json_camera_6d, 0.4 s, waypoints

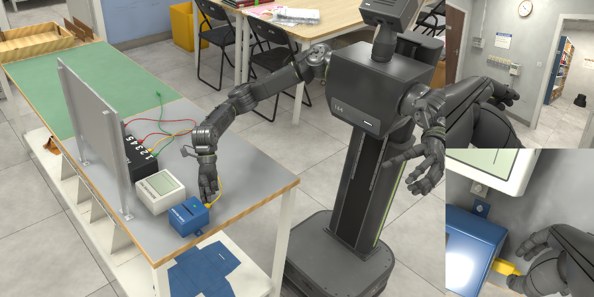R -45 162 1231, 24 84 -48, -19 52 83, 29, tips 13 33 104, 18 73 105, 3 77 106, -9 32 49, -18 32 45. L 360 50 800, -86 50 9, -8 -31 95, 81, tips 13 10 103, 18 -89 104, 3 -89 105, -11 -90 102, -24 -88 86. Base. Camera 912, 1 -80 -60
{"right": {"position": [-0.045, 0.162, 1.231], "rotation": [-0.954, 0.106, -0.281, -0.186, 0.524, 0.831], "gripper": 0.029, "thumb": [0.013, 0.033, 0.104], "index": [0.018, 0.073, 0.105], "middle": [0.003, 0.077, 0.106], "ring": [-0.009, 0.032, 0.049], "little": [-0.018, 0.032, 0.045]}, "left": {"position": [0.360, 0.050, 0.800], "rotation": [-0.502, -0.808, -0.308, -0.079, -0.311, 0.947], "gripper": 0.081, "thumb": [0.013, 0.010, 0.103], "index": [0.018, -0.089, 0.104], "middle": [0.003, -0.089, 0.105], "ring": [-0.011, -0.090, 0.102], "little": [-0.024, -0.088, 0.086]}, "base": [0.000, 0.000, 0.000]}

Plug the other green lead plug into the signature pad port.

{"right": {"position": [-0.041, 0.106, 1.231], "rotation": [-0.953, 0.108, -0.282, -0.187, 0.525, 0.831], "gripper": 0.027, "thumb": [0.013, 0.034, 0.104], "index": [0.018, 0.073, 0.107], "middle": [0.003, 0.073, 0.106], "ring": [-0.008, 0.032, 0.049], "little": [-0.017, 0.032, 0.045]}, "left": {"position": [0.359, 0.050, 0.800], "rotation": [-0.502, -0.809, -0.306, -0.079, -0.310, 0.947], "gripper": 0.081, "thumb": [0.013, 0.010, 0.103], "index": [0.018, -0.089, 0.104], "middle": [0.003, -0.089, 0.105], "ring": [-0.011, -0.090, 0.102], "little": [-0.024, -0.088, 0.086]}, "base": [0.000, 0.000, 0.000]}
